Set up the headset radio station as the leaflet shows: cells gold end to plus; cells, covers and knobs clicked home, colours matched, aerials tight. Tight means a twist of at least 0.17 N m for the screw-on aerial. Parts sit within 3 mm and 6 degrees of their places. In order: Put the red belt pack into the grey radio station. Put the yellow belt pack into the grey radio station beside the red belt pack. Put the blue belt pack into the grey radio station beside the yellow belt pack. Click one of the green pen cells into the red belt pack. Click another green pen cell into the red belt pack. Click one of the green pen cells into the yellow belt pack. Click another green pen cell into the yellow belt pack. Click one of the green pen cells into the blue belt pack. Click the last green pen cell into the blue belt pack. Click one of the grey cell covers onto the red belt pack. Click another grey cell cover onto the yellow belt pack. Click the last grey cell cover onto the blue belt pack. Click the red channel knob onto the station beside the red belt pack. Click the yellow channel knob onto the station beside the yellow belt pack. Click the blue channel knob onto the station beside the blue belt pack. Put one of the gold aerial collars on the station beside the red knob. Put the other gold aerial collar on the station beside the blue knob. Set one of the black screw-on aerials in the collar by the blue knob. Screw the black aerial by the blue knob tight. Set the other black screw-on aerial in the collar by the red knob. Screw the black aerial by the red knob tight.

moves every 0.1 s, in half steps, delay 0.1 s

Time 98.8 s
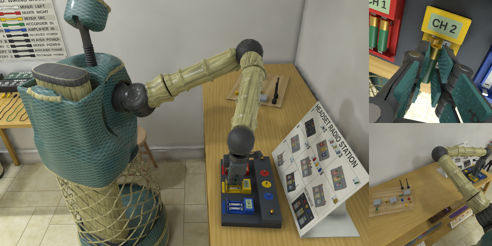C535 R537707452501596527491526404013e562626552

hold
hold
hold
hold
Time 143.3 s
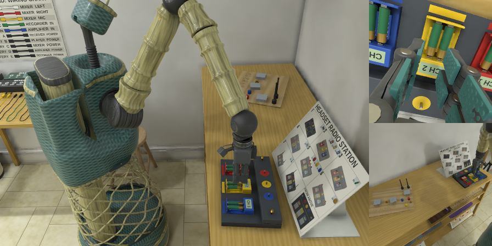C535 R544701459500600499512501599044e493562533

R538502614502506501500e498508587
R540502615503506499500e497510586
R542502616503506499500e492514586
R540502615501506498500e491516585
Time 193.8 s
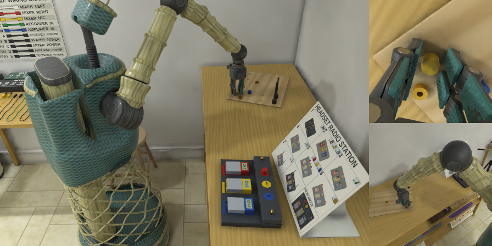C535 R566716638500600500596500529030e485580595

hold
R500500500
hold
hold
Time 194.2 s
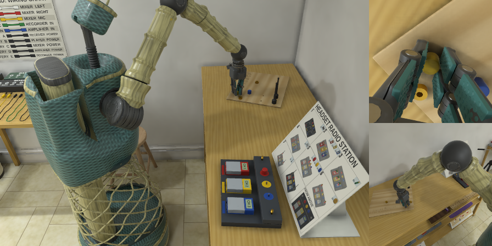C535 R566716638500600500596500529018e485581595

hold
R499482497
R499464490
R497446466
R497440436
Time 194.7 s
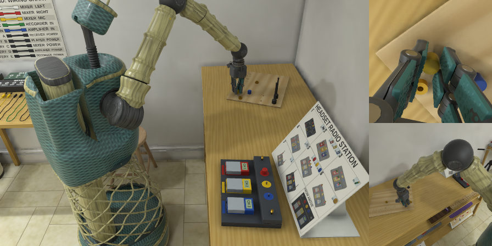C535 R566712636500600500596500529018e482577592

R497454406
R497476390
R495490384499498502500
R495492384
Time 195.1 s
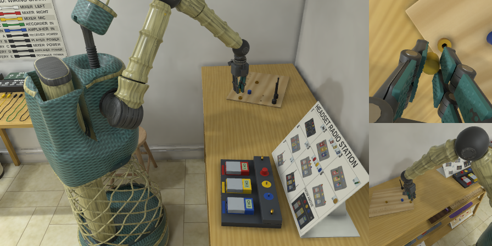C535 R566703616500600501596499529018e480567578

R493492383498498499500e501468427
R493492383498496499500e502472425
R493494383
R493494383499498502500
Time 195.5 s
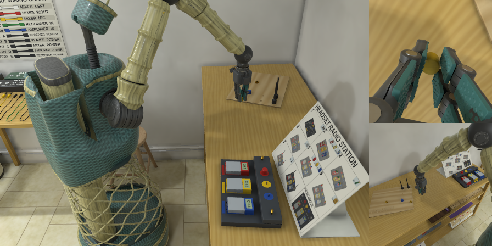C535 R565702590501600501595499532018e481561561

R495492384499498502500
R497492390497496501500
R496496410
R496496435
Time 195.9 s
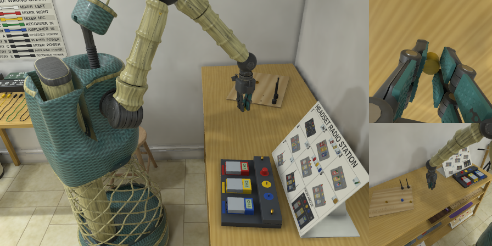C535 R564701566500600501594500534018e480557547

R498498467
hold
hold
hold
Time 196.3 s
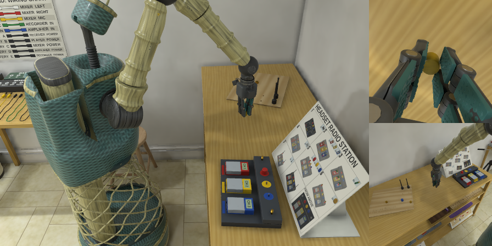C535 R564701559500600500594500534018e480557545

B500500499
B500500489
B500500472
R499498497 B500500458
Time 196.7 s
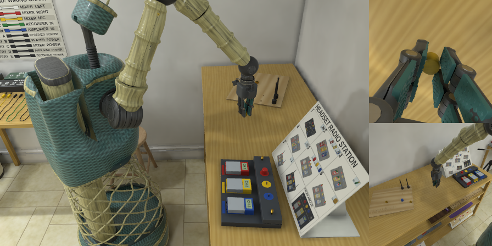C535 R563701556500600499595500531018e479557542

R499498495 B500500455
B500500464
B500500482
R500500507
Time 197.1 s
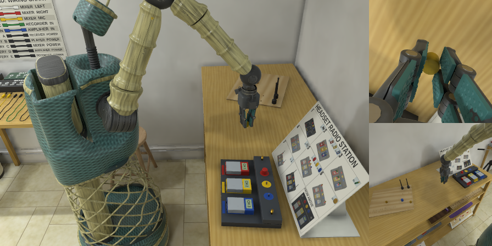C535 R561700534500600500598500520018e476557531

R501500505
hold
hold
hold
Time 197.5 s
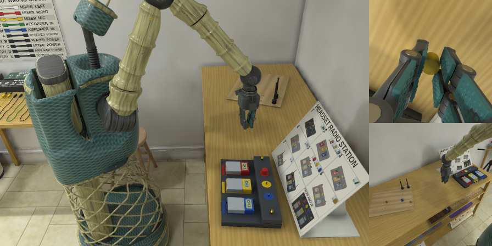C535 R561700534500600500598500520018e477557532

hold
R500484496
R500470484
R500464463
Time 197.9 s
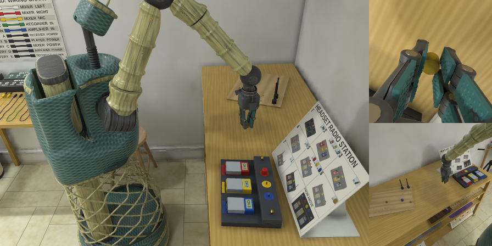C535 R562698534500600500598500520018e475556531

R502468444
R505476420500498500500
R505484399
R505494387500498500500e502502428
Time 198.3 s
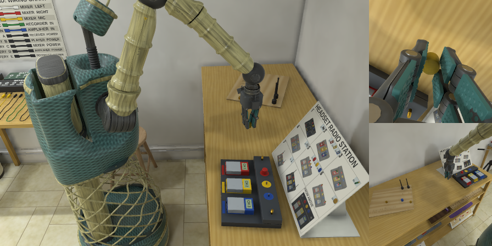C535 R562692519500600500598500521018e472555520

R506500381e504506424
R505504378497498501500e507508428
R505504378497498501500e508510431
R506502381498498499500e514510460
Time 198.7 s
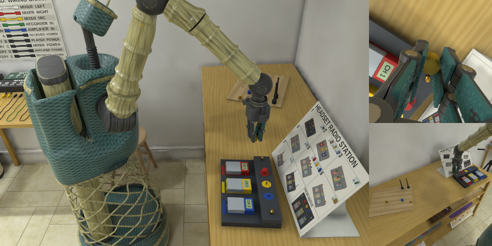C535 R564692493500600500597500522018e473556503

R506506381498498499500e529512503
R506508386498496499500e540516518
R505510395e541518510
R505514406e539520497
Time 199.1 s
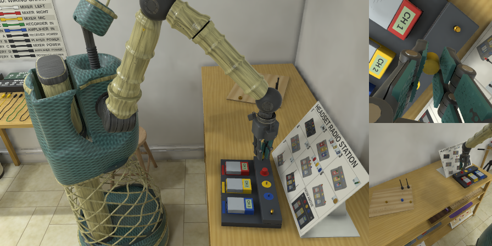C535 R565694468500600501597500524018e480559502

R503518423
R502524448
R501524470
R500516488
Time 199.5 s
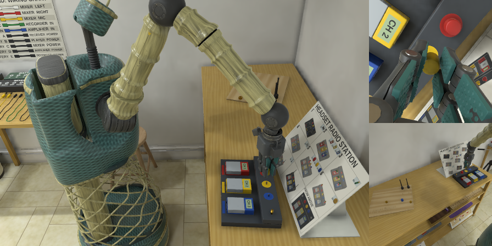C535 R566698454500600501597500524018e485563497

hold
hold
hold
R500516500496500500500
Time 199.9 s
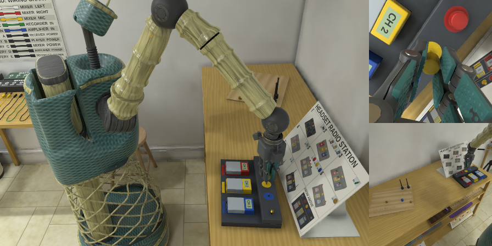C535 R566700453500600500597500525018e486563497

R502530501494500499500
R501530503
R499520502498500499500
R498514499
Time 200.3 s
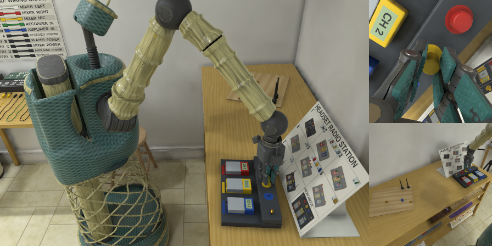C535 R566705453501600497597500524018e489565498

R499514502
R499514502
R499514502
hold
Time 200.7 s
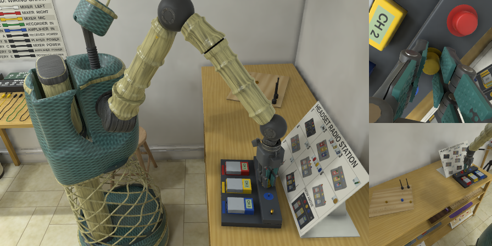C535 R566708453501600497597500524018e491566498

R499510502
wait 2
R499504502
R499500502500500500512
R499498502
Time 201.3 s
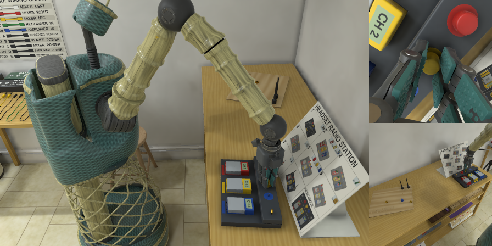C535 R566708453501600497597500525018e491566498

hold
R499498502
hold
hold
hold
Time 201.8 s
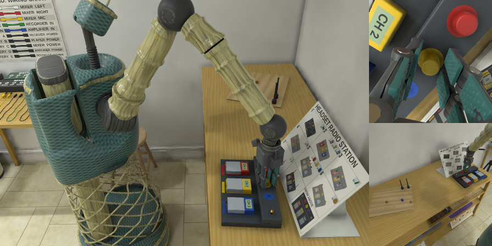C535 R566708453501600497597500525030e490566498

R499484502
R500470504
R501458522
R503456543
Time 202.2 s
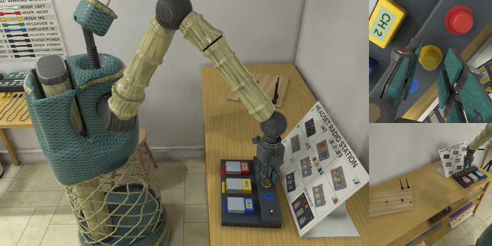C535 R567702454501600497597500525030e488564501

R507464571
R510476596499502502500
R511490610499504502500
R512498620502506501500
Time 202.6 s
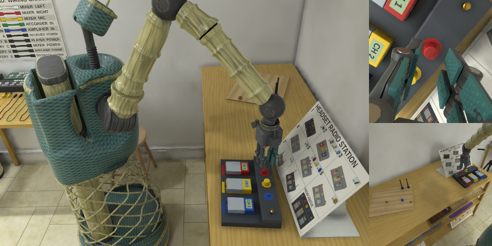C535 R568697474501600496597500523030e485561516

R513502623503506499500e497498570
R513504623503508499500e497500570
R513506623502508501500e498504572
R513506625502506501500e498508575
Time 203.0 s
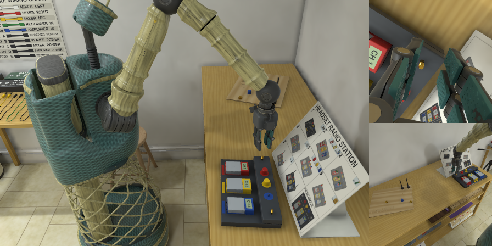C535 R571698500500600497598500518030e485561533

R513506625503506499500
R512504624503506499500
R513504623503506499500
R513506623502508501500
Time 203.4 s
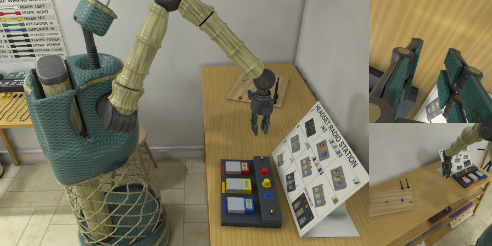C535 R573699527500600497599500514030e483564550

R514506624502508501500
R513506625503506499500
R514504624503506499500
R514504624503506499500
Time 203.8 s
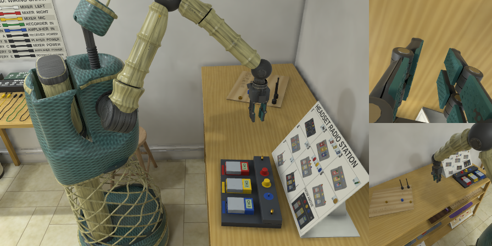C535 R576700554500600498600500508030e481569567

R514506624503506499500
R513506625503506499500e499516534
R513504623503506499500e511508504
R515504622503508499500e515512506
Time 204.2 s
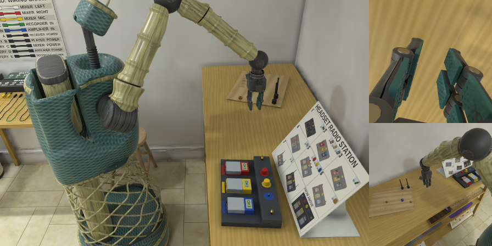C535 R578702581500600498600500504030e481573576

R514504624503508499500e518516508
R515504626503506499500e526518503
R514504624503506499500e528522507
R515506619503506499500e528528516
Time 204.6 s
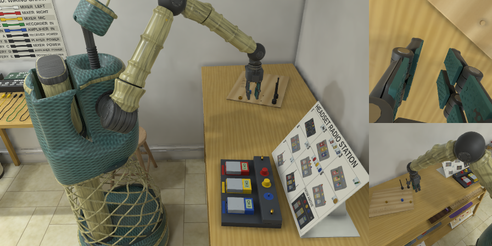C535 R581703608500600499600500498030e486578579

R513508618503506499500e531532518
R511510613e530534520
R511516594501502498500e529536521
R510520575501502498500e532534512
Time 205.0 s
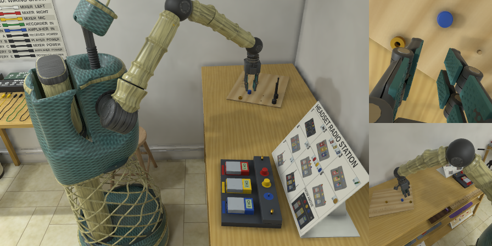C535 R583705632500600499600500495030e492586585

R507524552e528528507
R505526531
R503516515
hold
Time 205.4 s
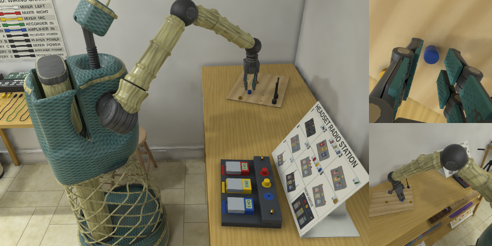C535 R584710640500600499600500495030e496591587

hold
hold
hold
hold
hold
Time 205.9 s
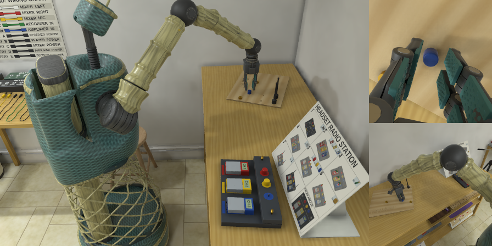C535 R584710640500600500600500495030e496590587

R499500497
hold
hold
hold
R501518498
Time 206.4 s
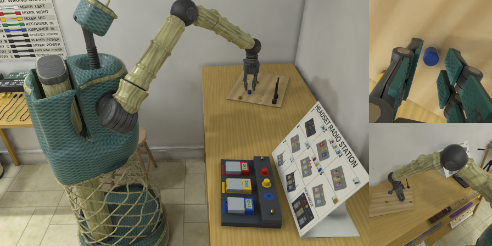C535 R584710639500600500600500495030e496590587

R503534499
R503536499
R500522500
R498508499
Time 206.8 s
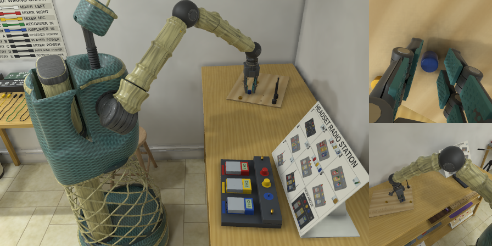C535 R585716639500600500600500495030e498593588

hold
hold
R500500500500500500479
hold
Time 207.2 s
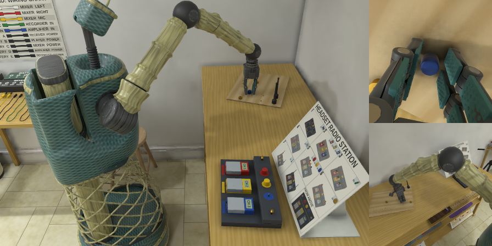C535 R585717639500600500600500495030e498593588

hold
hold
hold
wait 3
R500484500
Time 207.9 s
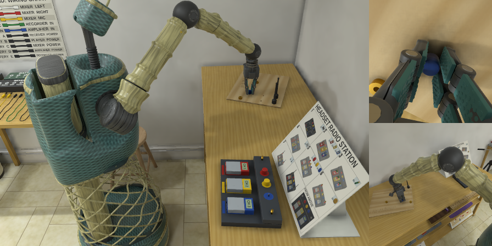C535 R585717639500600500600500495018e498593588

R499468497
R498456480
R493456459
R493460432502502501500
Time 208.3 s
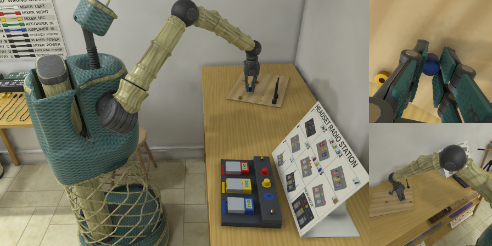C535 R584710636500600500600500495018e495588584

R489468406499504502500
R488476389499506502500e490450434
R487484382499506502500
R486490376500506500500
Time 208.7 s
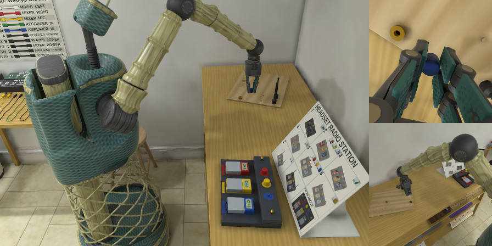C535 R582704616500600500600500491018e492577571

R486494376498508499500
R486494376497508501500
R487494375499508502500e491470432
R487494375499508502500e491472428
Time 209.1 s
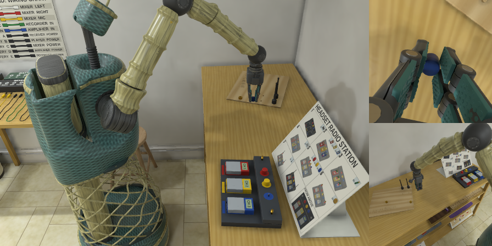C535 R580703589500600500599500486018e490569556

R486494376497508501500e491474432
R486492379497508501500
R487492377498508499500
R488494376498508499500
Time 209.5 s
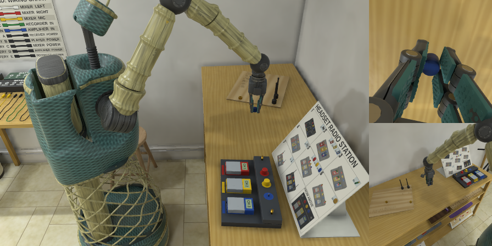C535 R577701562500600500598500480018e488564541

R486494376499508502500
R487494377499508502500e489488431
R488492376498508499500e487488430
R487492375498508499500e487490435
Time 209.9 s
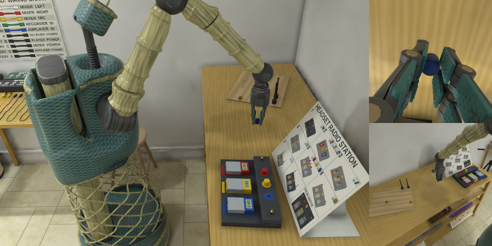C535 R575700535500600501597501474018e485561525

R486492376497508501500e488492437
R487494377497508501500
R487494377497508501500
R487492377498508499500
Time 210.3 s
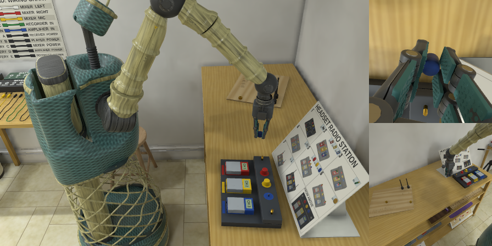C535 R572699508500600501595501469018e483560510

R487490377498508499500e486502436
R488492376497508501500e487504435
R488494376497508501500e492506445
R487494377497508501500e506506485
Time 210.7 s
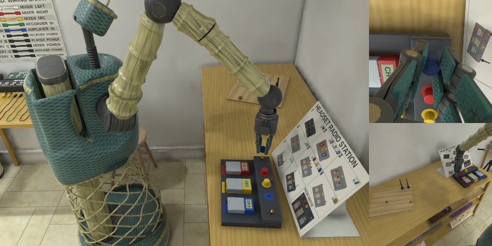C535 R569698481500600501593500463018e480561496

R486492379498508499500e517506510
R489494383498506499500e526510510
R490498386497506501500e529516503
R491506400e531518495
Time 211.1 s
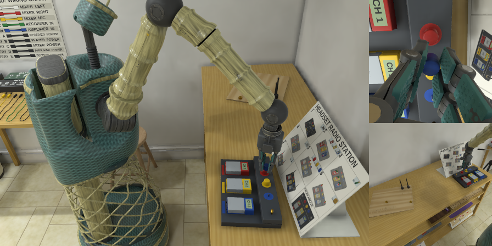C535 R566697455500600501591500458018e484563496

R493512420e521518480
R494518446e517516475
R496522467
R499514486
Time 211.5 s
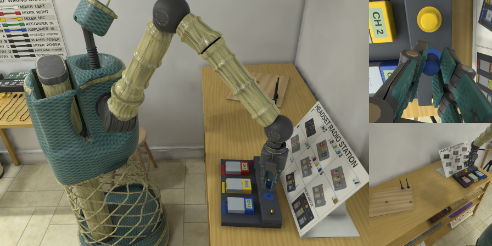C535 R565701439499600500590501457018e488566490

hold
hold
hold
hold
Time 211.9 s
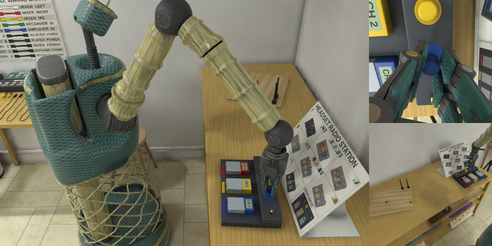C535 R565702438500600500590500457018e489567490

hold
R500508500497500501500
R500518500
R500522500497502501500
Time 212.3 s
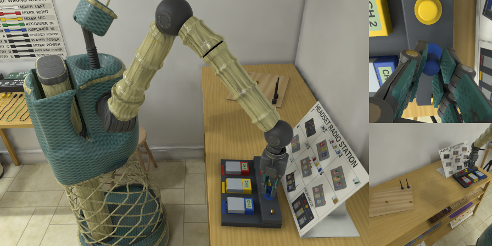C535 R565704438499600499590500457018e490568491

R500520500
R499516502
R499512502
R499512502
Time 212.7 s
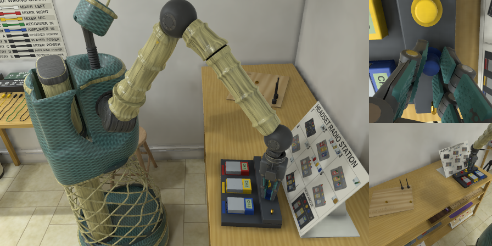C535 R565708438499600498590500456018e492569491

R500514500
hold
hold
R499506502
